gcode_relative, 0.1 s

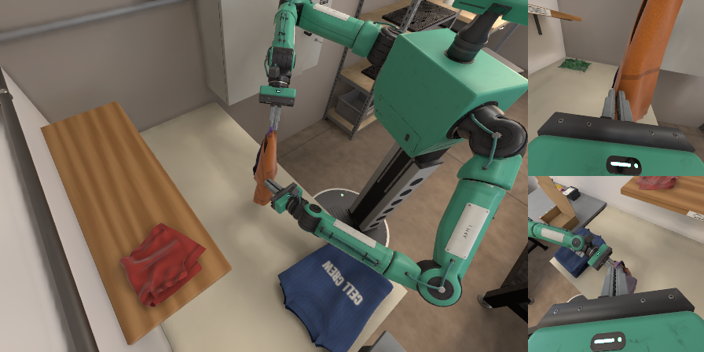R 575 -71 1221, 31 68 -67, 91 -42 0, 3. L 603 3 1017, 37 -91 -17, -93 -38 -1, 6. Base. Camera 818 473 1776, -22 -54 -81, -95 31 5

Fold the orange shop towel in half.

T1 G91 G1 X0.0 Y0.0 Z0.0 A0.0 B0.0 C0.0 S0.5
T2 G91 G1 X0.0 Y0.0 Z0.0 A0.0 B0.0 C0.0 S0.8
